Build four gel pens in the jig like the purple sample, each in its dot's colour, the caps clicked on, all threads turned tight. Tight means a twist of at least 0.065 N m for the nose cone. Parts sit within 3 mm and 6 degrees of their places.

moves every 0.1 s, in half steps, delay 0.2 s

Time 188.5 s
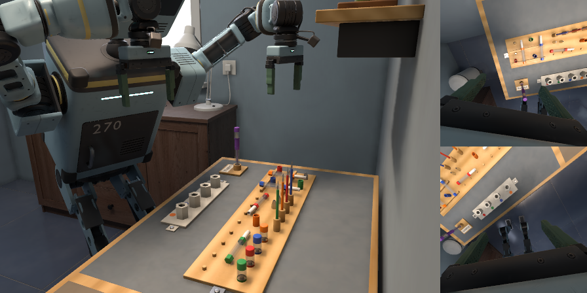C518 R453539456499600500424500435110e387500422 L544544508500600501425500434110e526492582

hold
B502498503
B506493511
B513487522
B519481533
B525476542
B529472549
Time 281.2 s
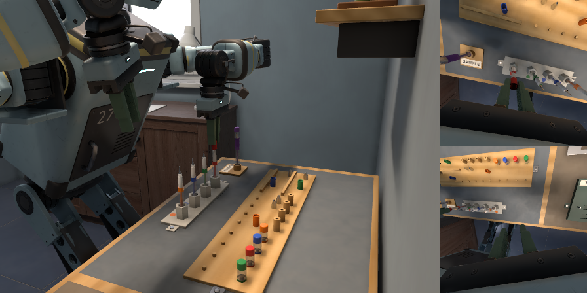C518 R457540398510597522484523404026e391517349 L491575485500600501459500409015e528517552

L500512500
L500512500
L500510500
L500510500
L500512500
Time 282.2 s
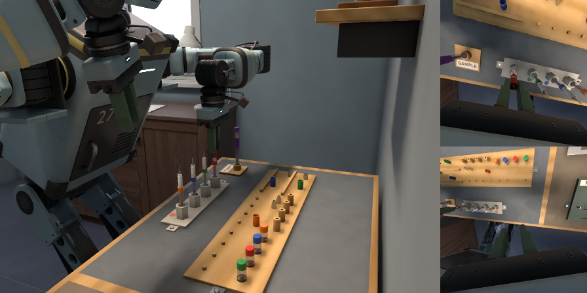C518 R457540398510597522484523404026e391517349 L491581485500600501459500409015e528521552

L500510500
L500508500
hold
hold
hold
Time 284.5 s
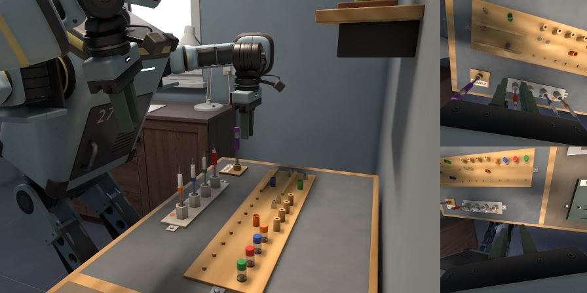C518 R457540398510597522484523404026e391517349 L517571481499600501459500409026e527516557

L593552488
L586562487
L573572489
L553576491e501530474
L532564495
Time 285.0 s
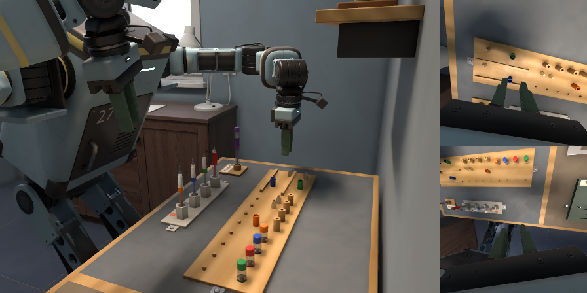C518 R457540398510597522484523404026e391517349 L544583478499600501459500409026e528523553

L512544497
L504524500
hold
hold
L497500499
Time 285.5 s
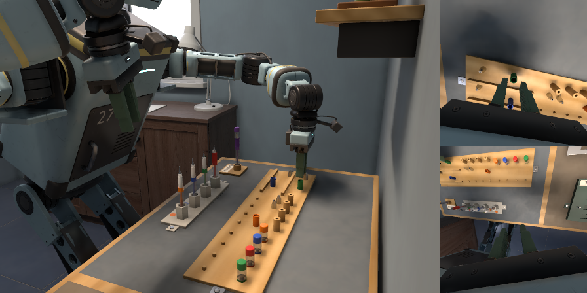C518 R457540398510597522484523404026e391517349 L552598477499600501459500409026e528530548

L497502499
L500510500
L500520500
L500528500
L500528500
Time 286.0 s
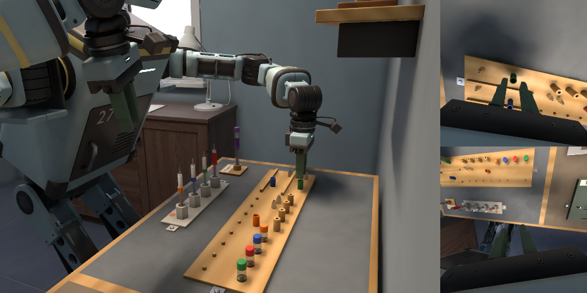C518 R457540398510597522484523404026e391517349 L552599477500600500459500409026e528530548

L500522500
L500514500
L500508500
hold
hold
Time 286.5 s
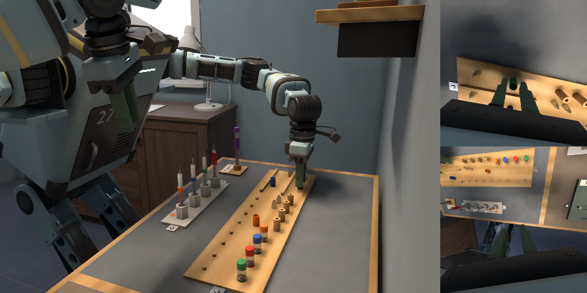C518 R457540398509597522484523404026e391517349 L552605477499600500459500409026e527533548

L500500500500500500483
hold
hold
hold
hold
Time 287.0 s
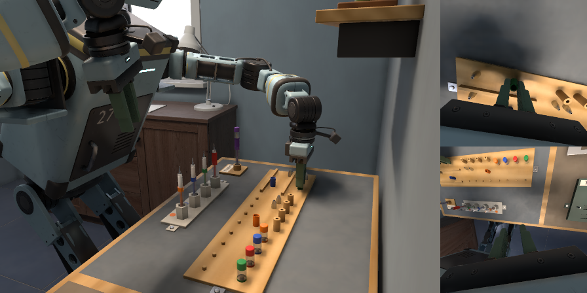C518 R457540398510597522484523404026e391517349 L552605477500600500459500409015e527534548

hold
L500480500
L497456499
L493432500e503462510
L485416498e503454510
L472408496e502452511
L458410497
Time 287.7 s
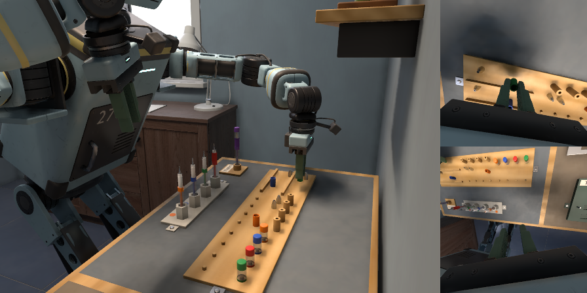C518 R457540398510597522484523404026e391517349 L551597476500600500459500409015e528529549

L447412495
L438422494
L429428492
L420438492e498464497
L413446492e498466492
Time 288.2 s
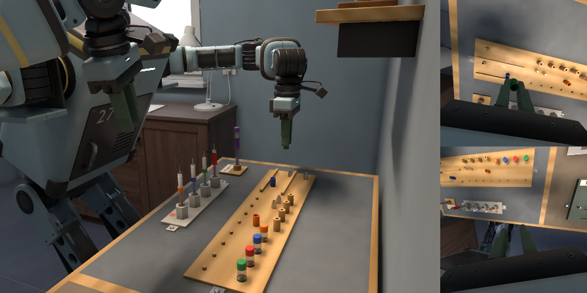C518 R457540398509597522484523404026e391517349 L539572475500600500459500409015e528517552

L409456490e497470483
L406464487
L402476489
L398490490
L400502490
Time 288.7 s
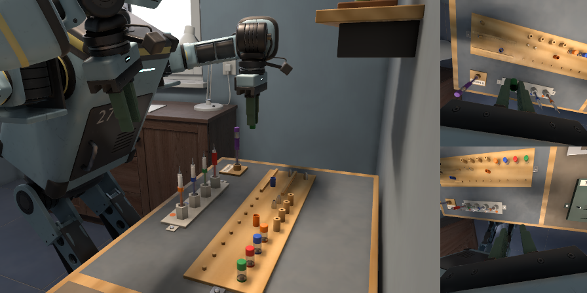C518 R457540398510597522484523404026e391517349 L515558473500600501459501409015e527509548

L408522491e496496455
L417542490
L444558492
L472566496
L490558499
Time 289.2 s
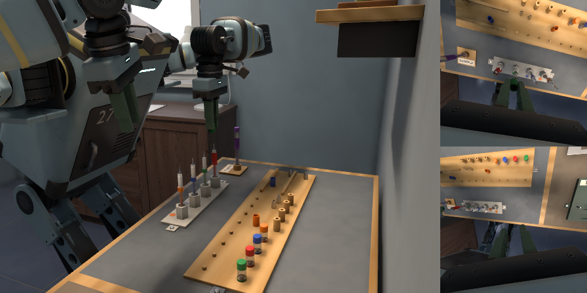C518 R457540398509597522484523404026e391517349 L489562470500600501459501409015e526508537

L497540499
L500520500
hold
hold
hold
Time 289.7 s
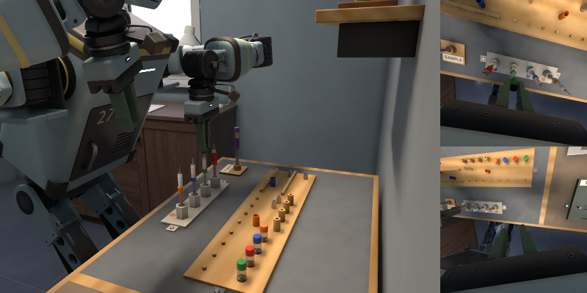C518 R457540398510597522484523404026e391517349 L485574470500600501459501409015e527515534

hold
L500500500
L500504500
L500510500
L500512500
L500512500
L500512500
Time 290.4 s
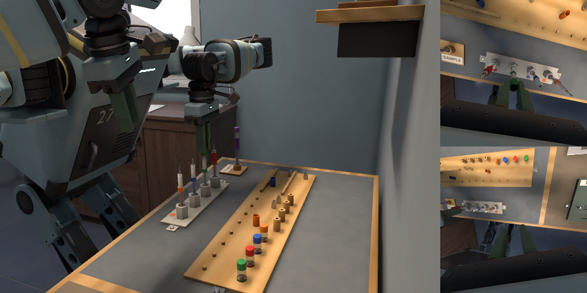C518 R457540398510597522484523404026e391517349 L485576470500600501459501409015e527516534

L500512500
L500510500
L500510500
L500512500
L500512500
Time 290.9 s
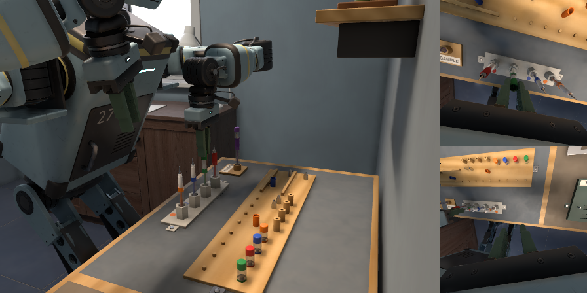C518 R457540398510597522484523404026e391517349 L485579470500600501459501409015e527518534

L500510500
L500510500
L500512500
L500512500e500500500
L500510500
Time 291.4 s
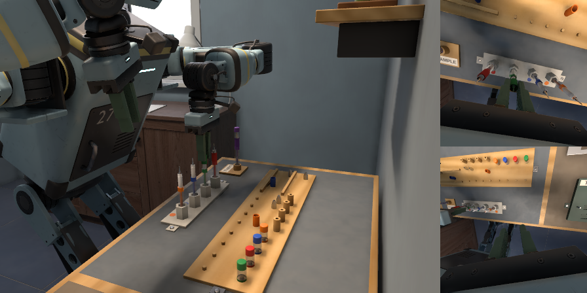C518 R457540398510597522484523404026e391517349 L485582470500600501459501409015e527519534

L500510500
L500512500
L500510500
L500506500
hold
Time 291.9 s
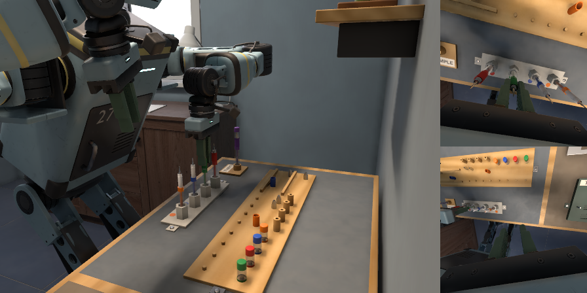C518 R457540398509597522484523404026e391517349 L485585470500600501459501409015e527521533

hold
L500502500500500500511
hold
hold
hold
hold
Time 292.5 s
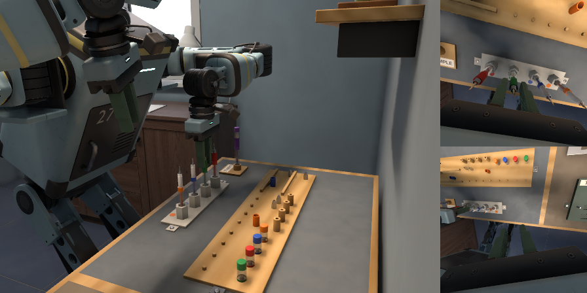C518 R457540398510597522484523404026e391517349 L485586470500600501459501409026e527521533

hold
L500476500
L501452502
L503440501
L508440502
L537456510
L567476518
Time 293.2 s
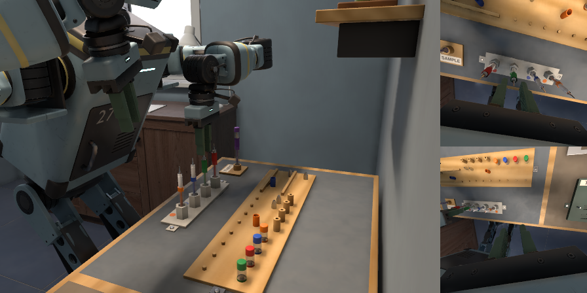C518 R457540398510597522484523404026e391517349 L485575470500600500459500409026e527517534

L590496525e504498561
L601514527e502506562
L603528526e501516556
L601538527
L596550526
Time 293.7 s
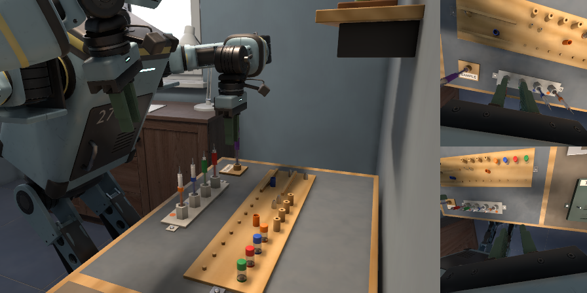C518 R457540398510597522484523404026e391517349 L507573476500600501459500409026e528514548

L587562524
L573572519
L556576515
L533566508e499526498
L514548503
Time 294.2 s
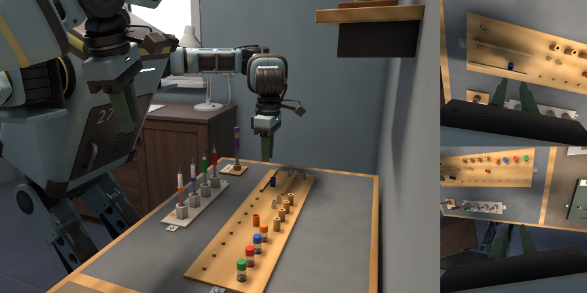C518 R457540398510597522484523404026e391517349 L530589482499600501459500409026e527523558

L503524501
hold
L499500498
hold
hold
hold
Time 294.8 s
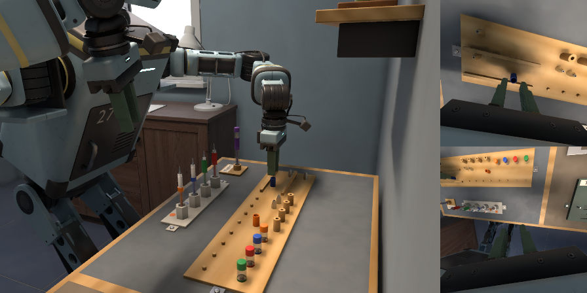C518 R457540398510597522484523404026e391517349 L533598483500600501459500409026e527528558

L500510500
L500522500
L500528500
L500526500
L500522500
L500516500
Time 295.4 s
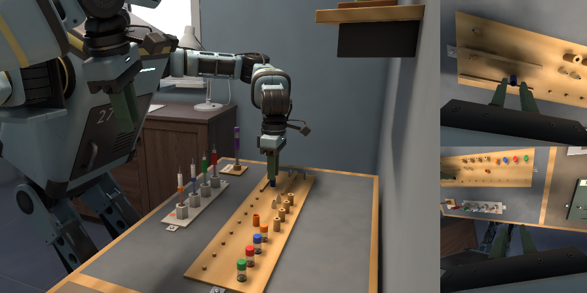C518 R457540398509597522484523404026e391517349 L533602483500600501459500409026e527530557

hold
hold
L500500500500500500483
hold
hold
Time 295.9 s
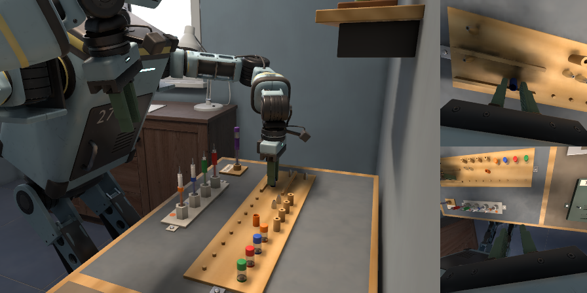C518 R457540398510597522484523404026e391517349 L533605483500600501459500409026e527532557

hold
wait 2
L500480500
L497458499
L490436495e503464498
L478422490
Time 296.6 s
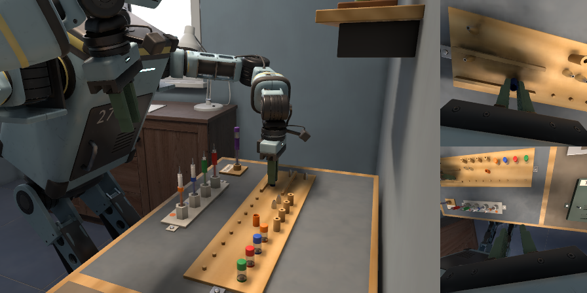C518 R457540398509597522484523404026e391517349 L533604483500600501459500409015e527531557

L465414481
L451418474
L439426469
L433434466e501464464
L428440462e500462453
